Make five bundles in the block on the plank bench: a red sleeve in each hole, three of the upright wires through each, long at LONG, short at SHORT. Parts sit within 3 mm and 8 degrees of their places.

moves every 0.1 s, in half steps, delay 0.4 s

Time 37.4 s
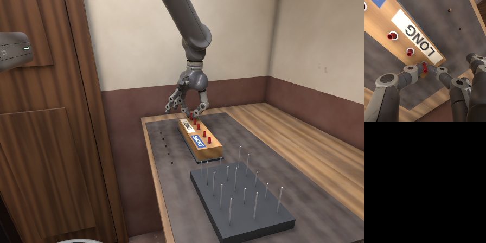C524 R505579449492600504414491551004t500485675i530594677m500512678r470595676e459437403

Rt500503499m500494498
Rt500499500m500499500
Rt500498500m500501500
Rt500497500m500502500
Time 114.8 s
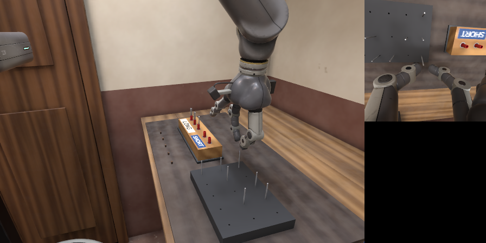C524 R535568374497599512475488596013t500481676i530625657m500517678r470624657e465433354

R500526500
R502522500
R500512500
R500504500
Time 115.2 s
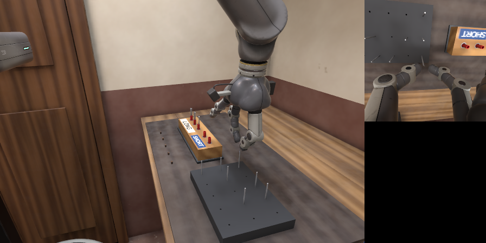C524 R535570374497599512475488596013t500481676i530625657m500517678r470624657e465433354

hold
Rt500503500m500497500
Rt500504500m500496500
Rt500504500m500496500
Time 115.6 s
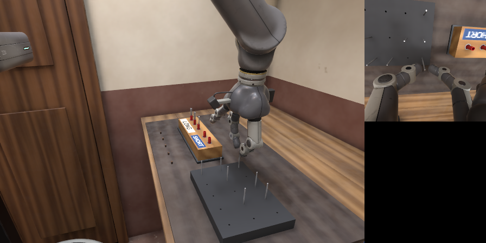C524 R535573374497599512475488596013t500481676i530625657m500517678r470624657e466437354

Rt500504500m500496500
Rt500504500m500496500
Rt500504500m500496500
Rt500504500m500495500
Rt500501500m500498499
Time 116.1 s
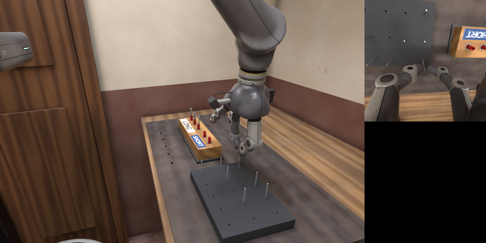C524 R535573374497599512475488596006t500484676i530625657m500513678r470624657e467437354

Rt500503498i500497503m500494497r500498503
Rt500505497i500493506m500490495r500494505
R500498500i500493506r500493506
R500486500t500506498i500492506r500492506
R500468500i500492506r500492506
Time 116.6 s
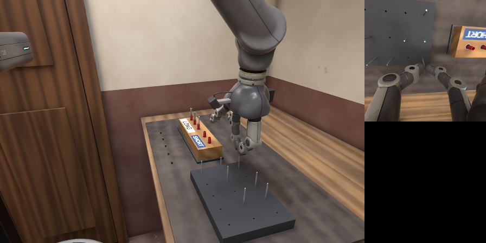C524 R535573374497599512475488596000t500487676i530625657m500510679r470624657e466437354

R498446502i500492506r500492506
R495430509i500492505r500492505
R484428532i500492505r500492505
R474438558i500493504r500492505
